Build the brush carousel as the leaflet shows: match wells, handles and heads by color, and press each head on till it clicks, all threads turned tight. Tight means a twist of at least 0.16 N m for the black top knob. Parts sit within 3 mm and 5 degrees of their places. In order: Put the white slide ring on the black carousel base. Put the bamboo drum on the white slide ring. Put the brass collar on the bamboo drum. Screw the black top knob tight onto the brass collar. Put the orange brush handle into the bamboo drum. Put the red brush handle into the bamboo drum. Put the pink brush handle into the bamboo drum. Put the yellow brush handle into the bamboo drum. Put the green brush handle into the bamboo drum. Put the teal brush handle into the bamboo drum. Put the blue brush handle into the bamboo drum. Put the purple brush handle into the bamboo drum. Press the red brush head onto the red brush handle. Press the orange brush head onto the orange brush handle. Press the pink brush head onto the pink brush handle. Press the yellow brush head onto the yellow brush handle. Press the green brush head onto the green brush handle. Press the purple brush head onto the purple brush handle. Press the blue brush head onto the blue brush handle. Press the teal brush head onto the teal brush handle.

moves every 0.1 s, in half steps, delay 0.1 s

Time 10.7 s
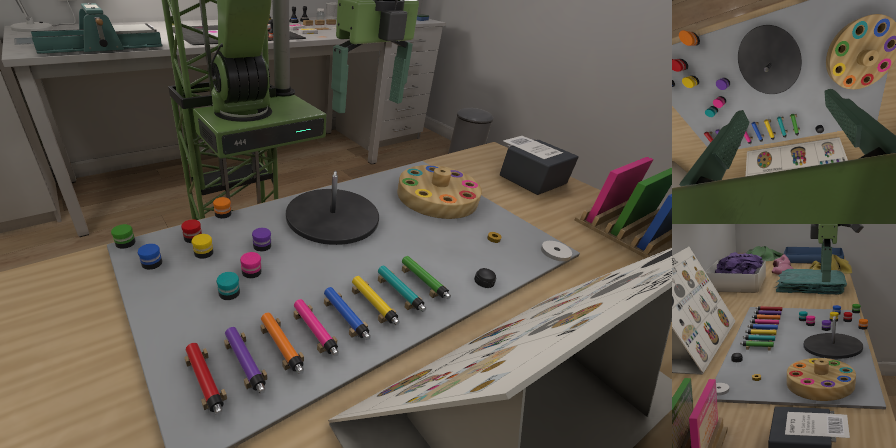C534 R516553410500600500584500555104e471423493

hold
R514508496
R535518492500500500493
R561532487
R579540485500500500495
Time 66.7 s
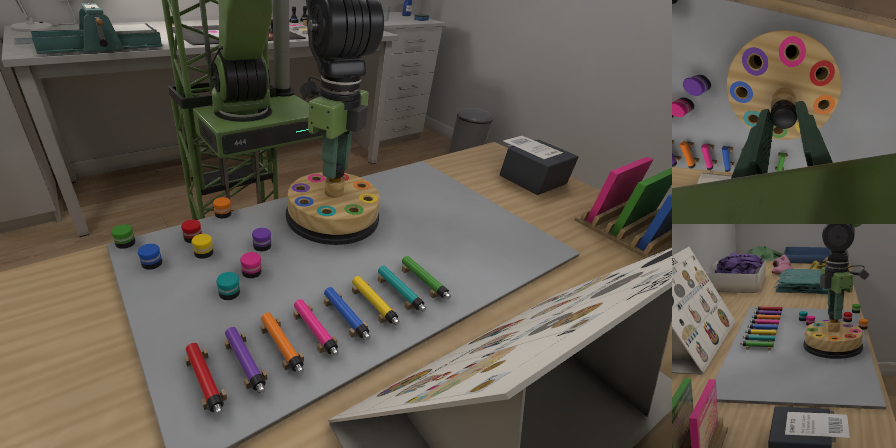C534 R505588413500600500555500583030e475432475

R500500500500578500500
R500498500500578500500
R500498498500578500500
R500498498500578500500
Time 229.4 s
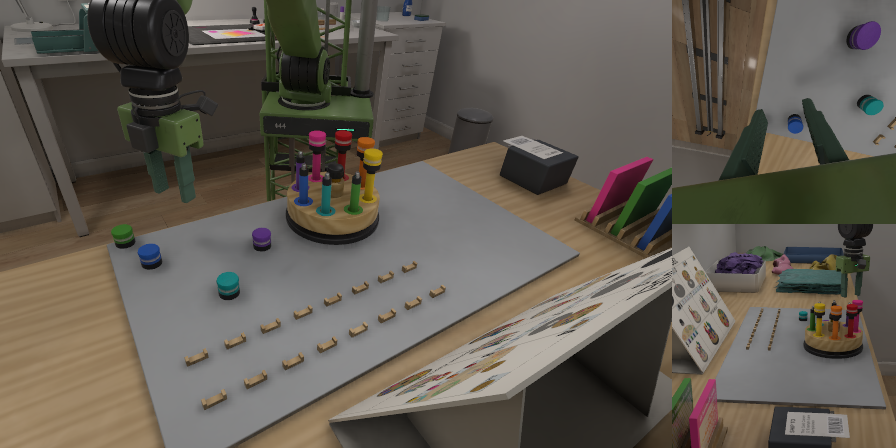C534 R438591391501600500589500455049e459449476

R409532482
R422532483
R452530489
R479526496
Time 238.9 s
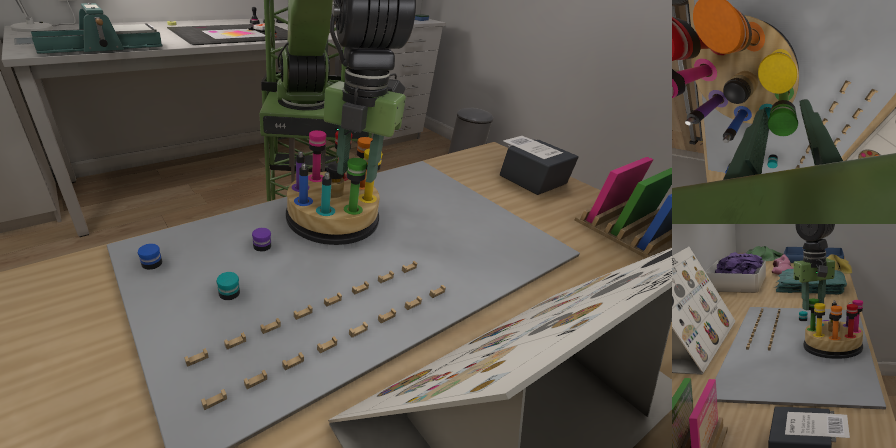C534 R513581399499600500589501455040e499442484

R497452494
R477444476500490498500
R456454453500480500504
R439484444500472500500
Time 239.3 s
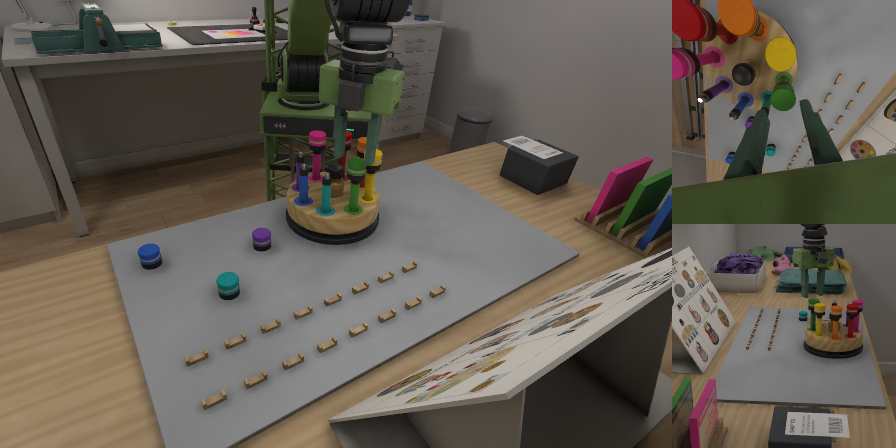C534 R510572395500600500592500460040e497439487

R432518447500470500506
R425552460500470500500
R427570478500472500500
R425576494498472500500
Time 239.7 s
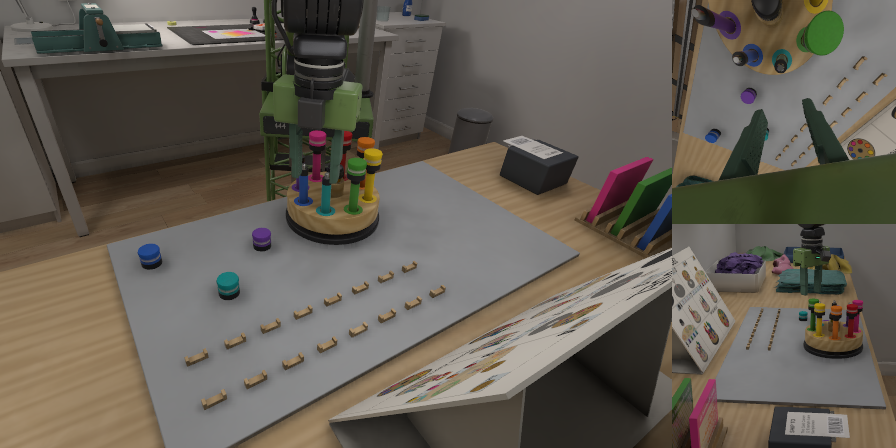C534 R497576386500600501598500479046e490445479

R424576507498474500503
R429570516500476500500
R440564517500480500500
R461550510498488500500
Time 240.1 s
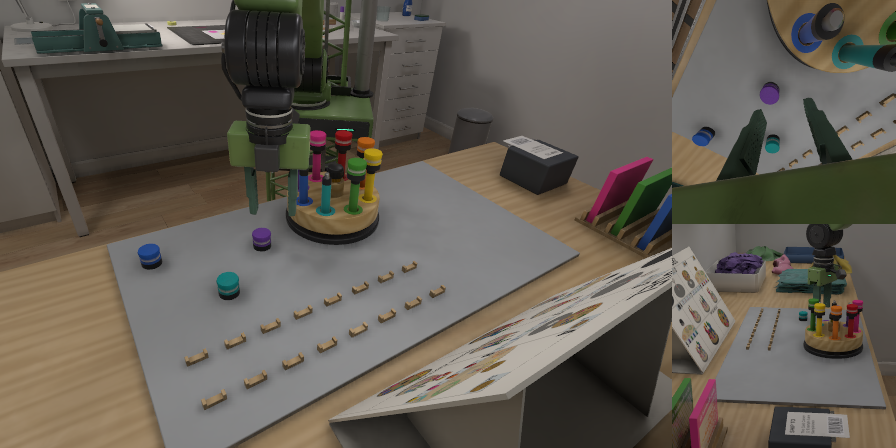C534 R479594387500600500600500501049e481451471

R483534506
R496518502500498502500
R498508500
hold
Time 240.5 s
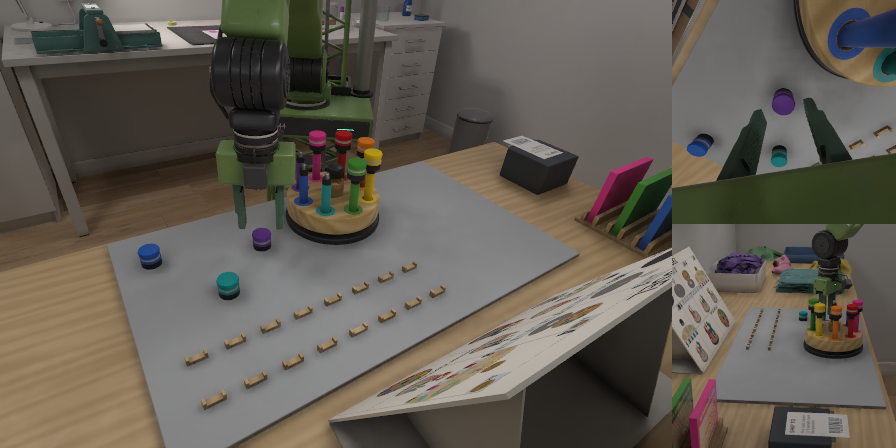C534 R475601388500600500600500505049e478454468

hold
hold
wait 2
R500512500500500500497
R500526500500500500495
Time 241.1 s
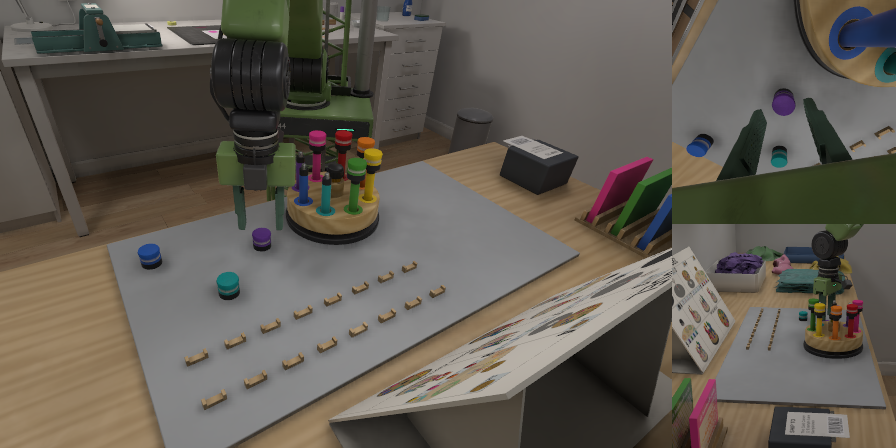C534 R475601388500600500600500505049e478454468

R500534500
R500532502
R500530500
R500524500
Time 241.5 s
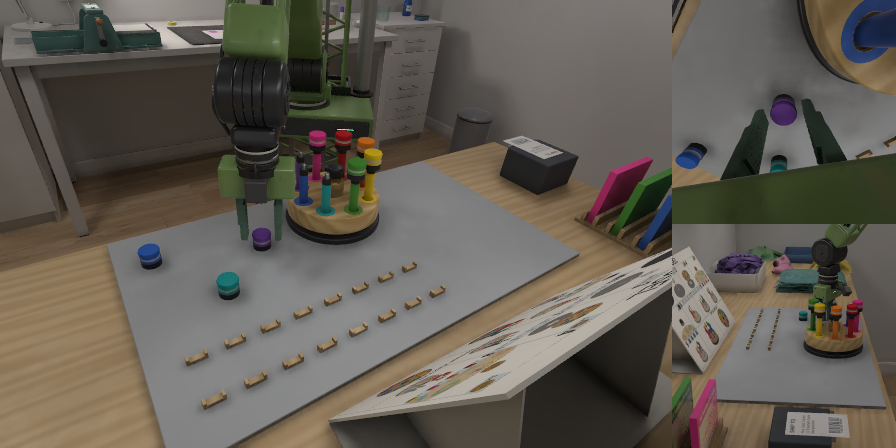C534 R475607388500600500600500505044e478457464

R500514500
R500504500500500500497
hold
R500500500500500500460
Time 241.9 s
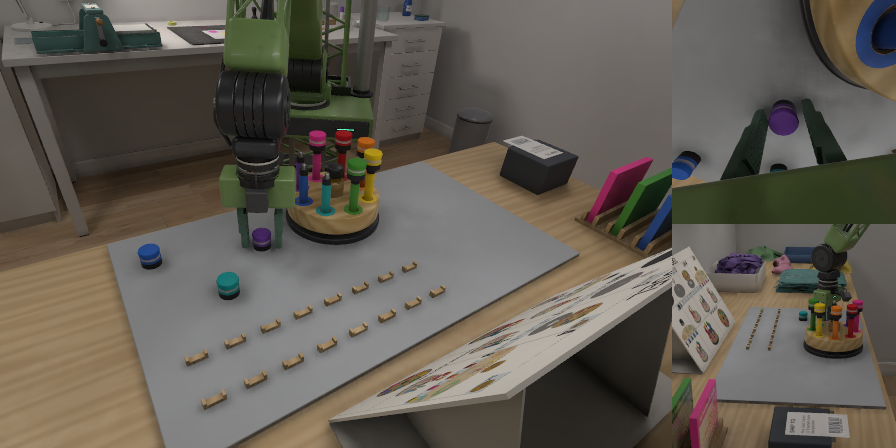C534 R475611388500600500600500505043e478459462

R500500500500500500460
hold
hold
hold
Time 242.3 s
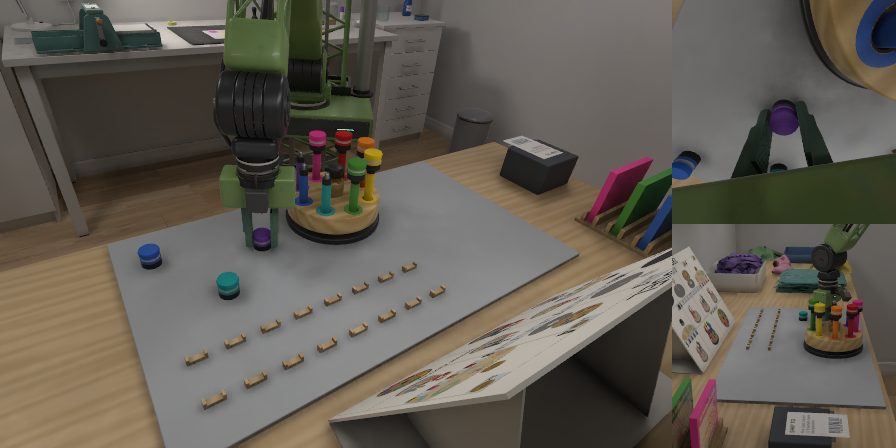C534 R475611388500600500600500505030e478459462

hold
R500480500
R500456504
R506434513
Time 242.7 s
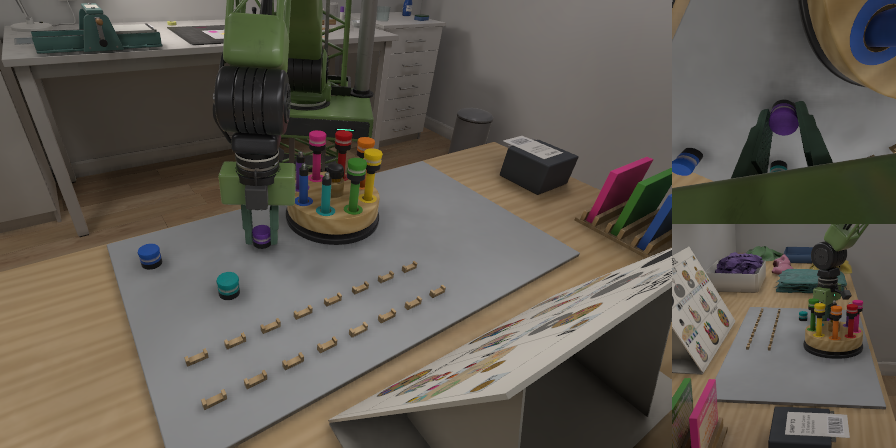C534 R475608388500600500600500505030e478458463

R513422523
R518414532
R520412536
R520414538
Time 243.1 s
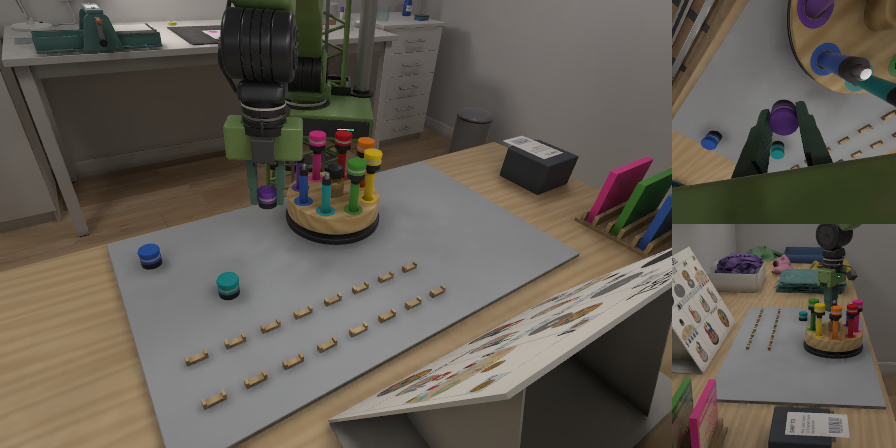C534 R478590394500600500600500505030e480448475

R523416542
R526424551
R531434559
R533452563
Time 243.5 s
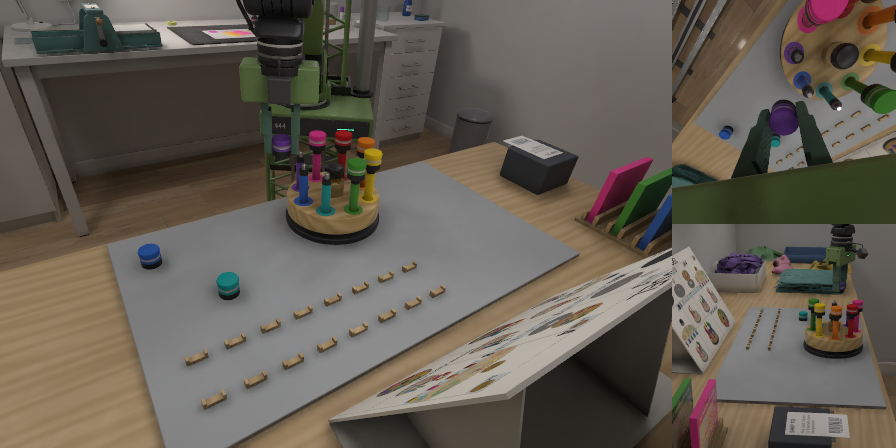C534 R483572405500600500600500505030e483436491

R533470561
R521494540
R510510519
R505514508
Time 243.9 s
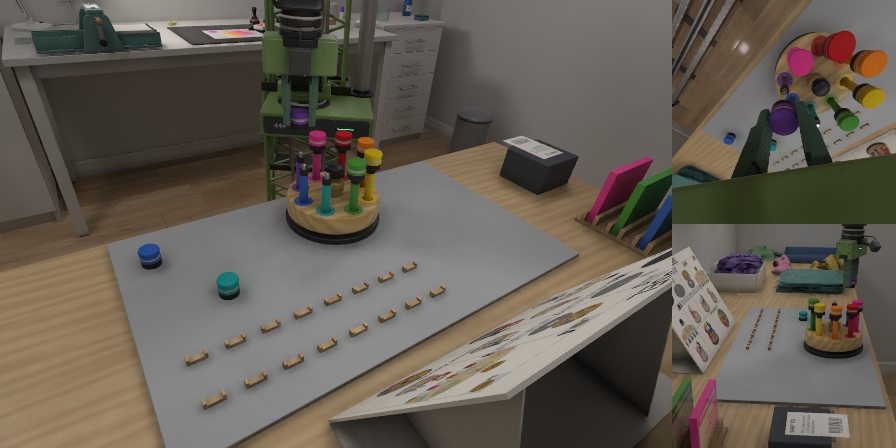C534 R489568415500600500600500505030e486429503

hold
hold
hold
hold
hold
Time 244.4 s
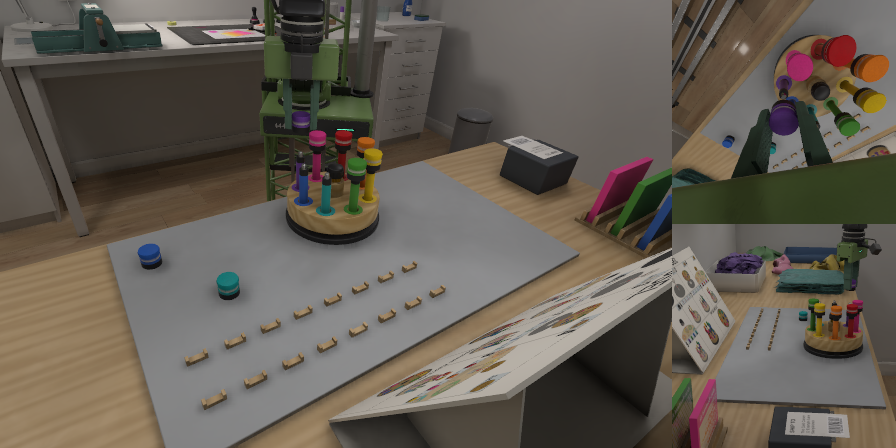C534 R489569416500600500600500505030e486429503

hold
R500516502
R500534502
R500540500
R500538502
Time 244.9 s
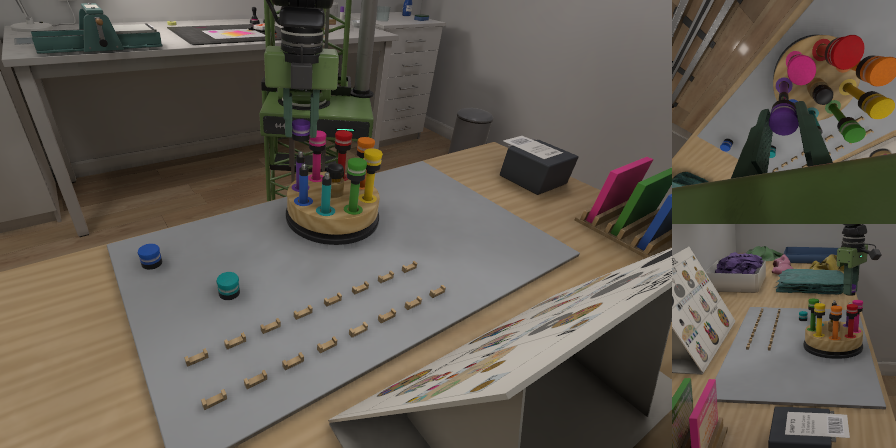C534 R489572416500600500600500505030e486430501

R500530502
R500522500
R500518500
R500518500
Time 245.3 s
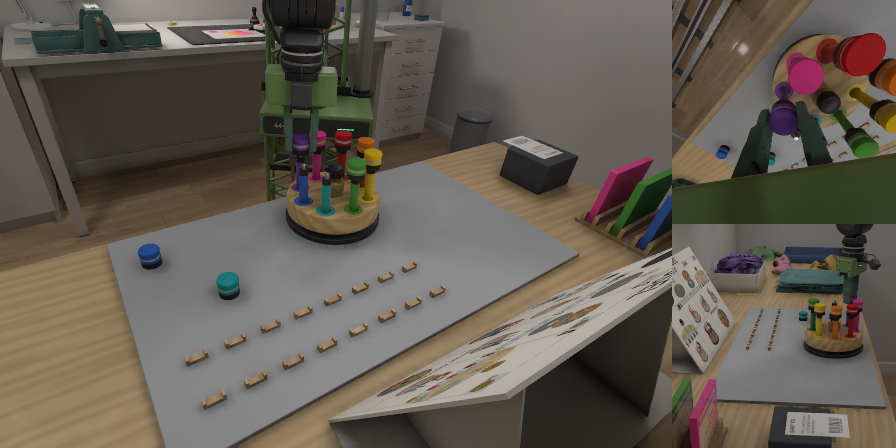C534 R489580416500600500600500505030e486433497

R500520500
R500520500
R500514500
hold
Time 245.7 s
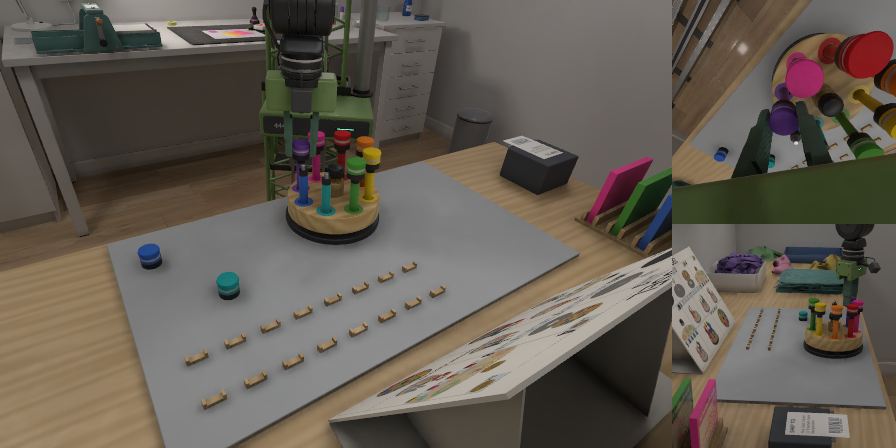C534 R489582416500600500600500505030e486434495

hold
R500502500
R500490500
R500480500
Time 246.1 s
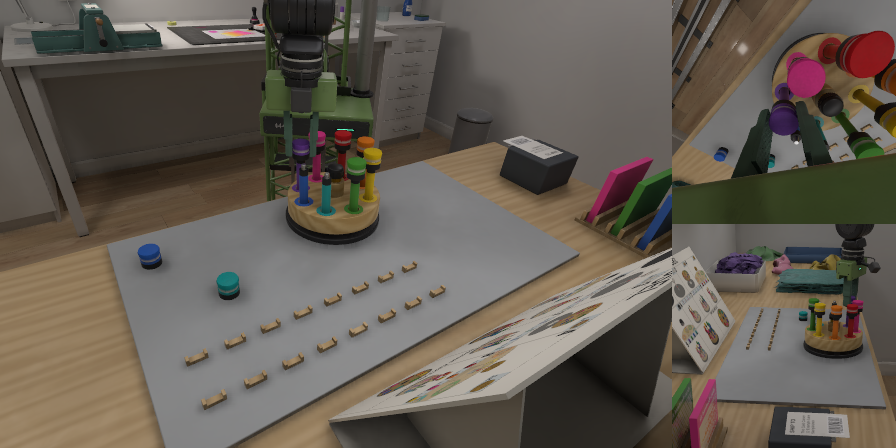C534 R489581416500600500600500505030e486434495

R500476502
R500484500
R500492500
hold
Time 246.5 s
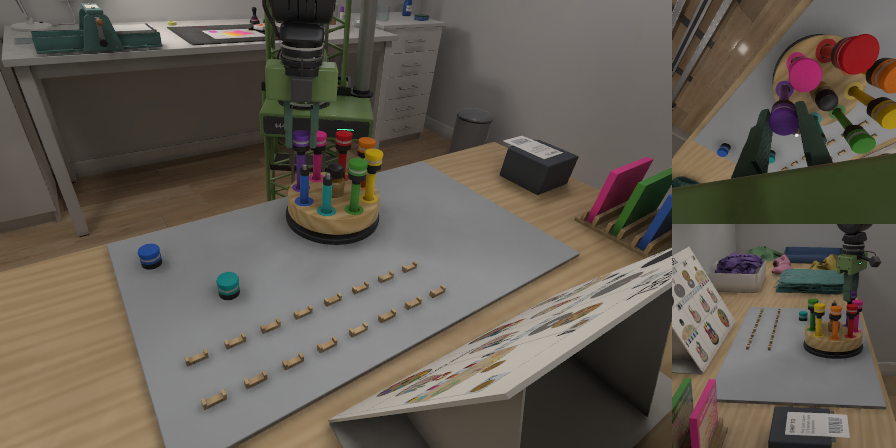C534 R489577416500600500600500505030e486432498

hold
hold
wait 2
R500508500
R500516500
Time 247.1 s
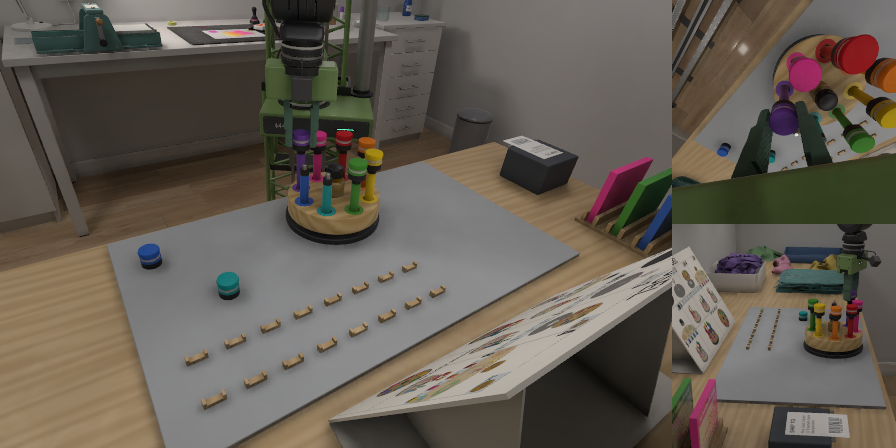C534 R489577417500600500600500505030e486432498

R500518498
R500516500
R500510500
hold
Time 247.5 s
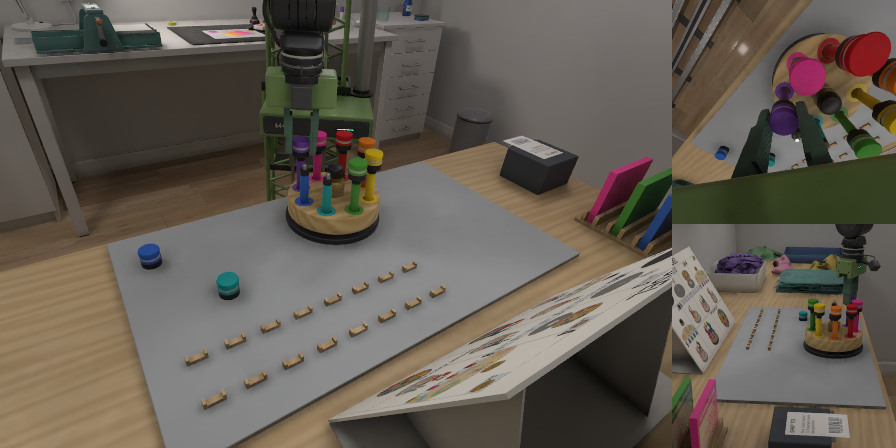C534 R489581416500600500600500505030e486433496

hold
R500500500500500500510
hold
hold
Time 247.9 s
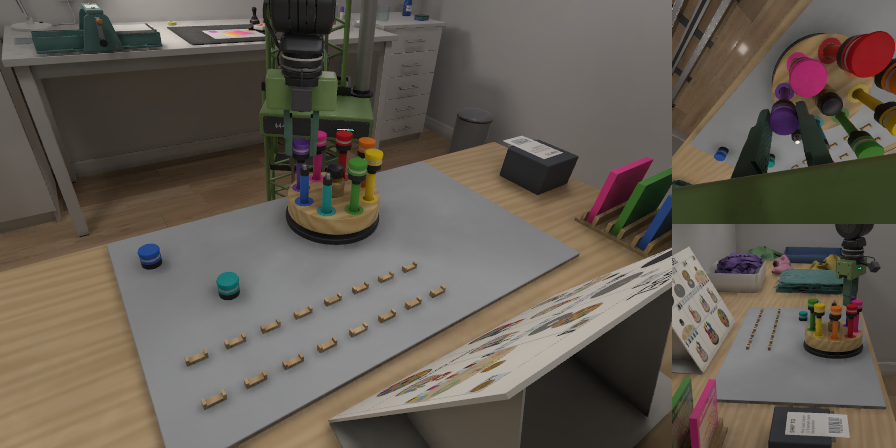C534 R489581416500600500600500505034e486434495

hold
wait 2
R500478500
R496454496
R474448483
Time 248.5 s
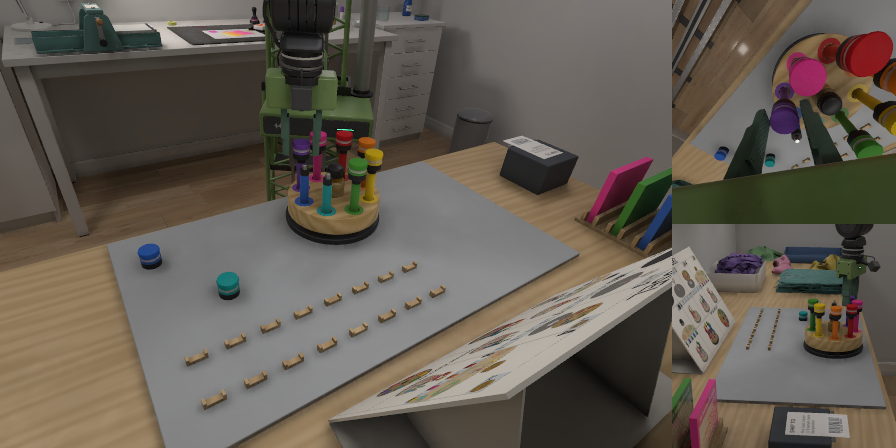C534 R489579416500600500600500505040e486433497

R449458461500500500503
R430474448
R421490442
R419514439
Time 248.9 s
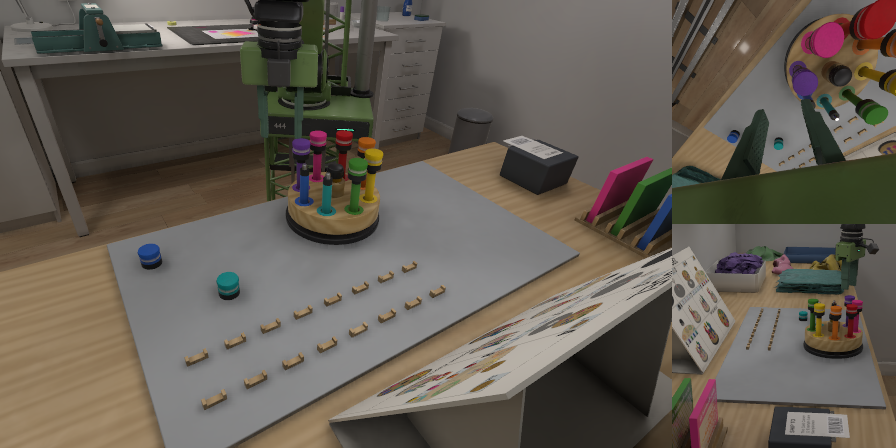C534 R479570409500600500600500505043e481432498

R419530441
R423544442
R427552446500500500504
R427556446
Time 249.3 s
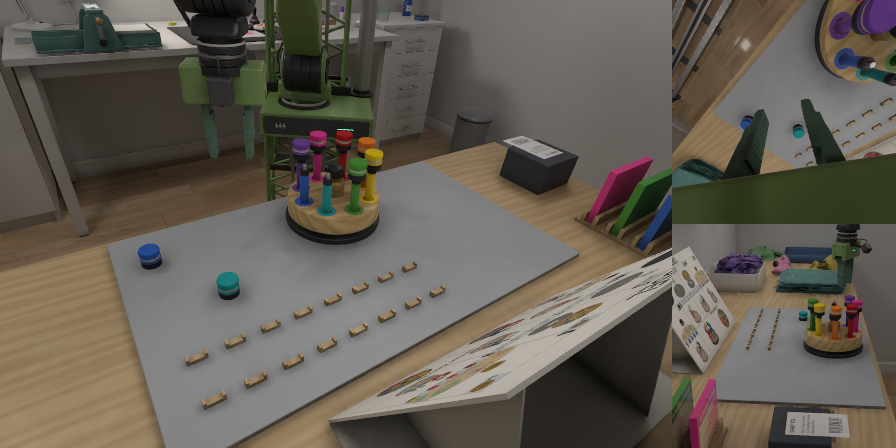C534 R462575396500600500600500505043e472440486

R427556446498500500505
R430556448
R430554450
R434552451
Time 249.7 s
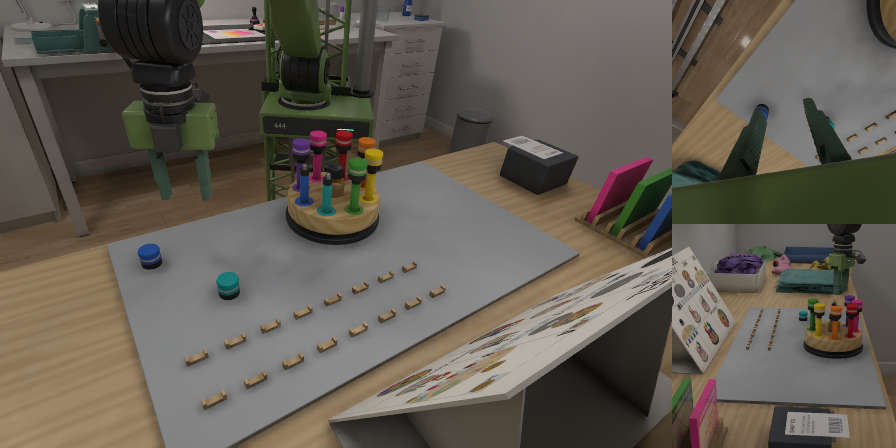C534 R447586385501600500600499505049e462452472

R443550458
R465540474
R485530490
R496516496
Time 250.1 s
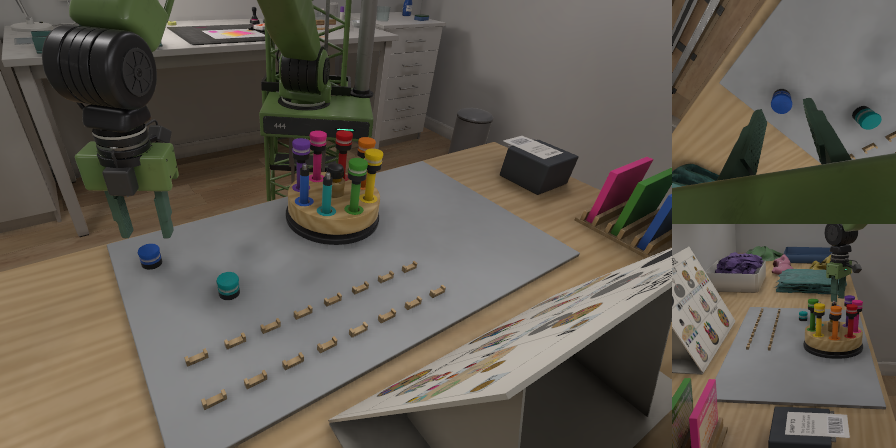C534 R433599375501600500600499505049e454462462

R500510498
hold
hold
hold
